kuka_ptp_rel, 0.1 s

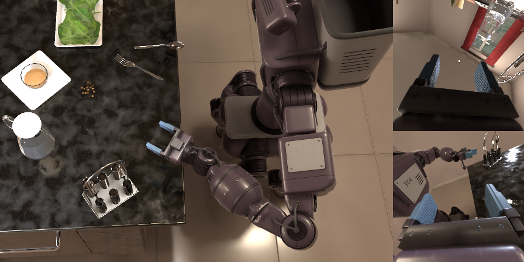R joints 24 42 21 127 -53 79 -26, 448 -244 1160, -3 100 -7, 98 1 -21, 94. L joints 4 83 -12 137 -42 -19 -57, 527 281 1060, 84 -54 -3, 53 83 -16, 69. Torso joints 202. Camera 528 898 2514, -8 -40 -91, -100 6 6

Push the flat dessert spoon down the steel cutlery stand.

R: PTP_REL {A1 -0.08, A2 -0.06, A3 -0.09, A4 -0.08, A5 -0.05, A6 0.05, A7 -0.09}
L: PTP_REL {A1 5.72, A2 -1.30, A3 -5.54, A4 0.07, A5 5.53, A6 -2.74, A7 -5.98}
